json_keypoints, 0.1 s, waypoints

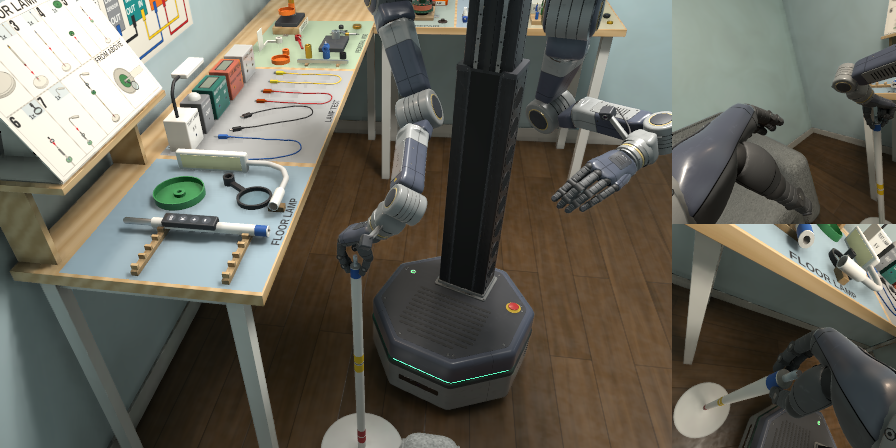R 494 -68 757, 1 0 -100, -5 -100 0, 17, tips 15 30 124, 24 61 125, 7 62 125, -10 43 56, -22 42 51. L 286 309 945, 40 -50 -77, -86 9 -50, 96, tips 15 12 123, 21 -106 124, 4 -106 125, -13 -107 122, -28 -104 102. Base. Camera 1308 442 1604, -66 -45 -60, -53 84 -5
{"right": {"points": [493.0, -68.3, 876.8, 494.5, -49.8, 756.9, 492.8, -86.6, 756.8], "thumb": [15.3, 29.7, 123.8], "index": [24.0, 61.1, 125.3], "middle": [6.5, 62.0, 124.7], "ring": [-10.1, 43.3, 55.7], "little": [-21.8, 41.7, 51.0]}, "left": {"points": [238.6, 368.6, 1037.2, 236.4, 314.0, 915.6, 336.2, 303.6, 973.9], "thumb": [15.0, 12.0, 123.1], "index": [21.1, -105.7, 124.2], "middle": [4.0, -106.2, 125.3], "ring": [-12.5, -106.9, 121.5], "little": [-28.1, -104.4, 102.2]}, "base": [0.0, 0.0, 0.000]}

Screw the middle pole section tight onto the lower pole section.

{"right": {"points": [493.7, -68.9, 875.6, 498.4, -58.8, 755.6, 488.8, -79.0, 755.6], "thumb": [17.0, 48.9, 117.1], "index": [21.8, 49.8, 121.5], "middle": [5.8, 51.8, 120.9], "ring": [-10.3, 43.6, 55.5], "little": [-21.4, 41.6, 51.0]}, "left": {"points": [238.8, 367.7, 1036.8, 236.7, 313.2, 915.2, 336.4, 302.7, 973.4]}, "base": [-0.2, 0.5, 0.000]}
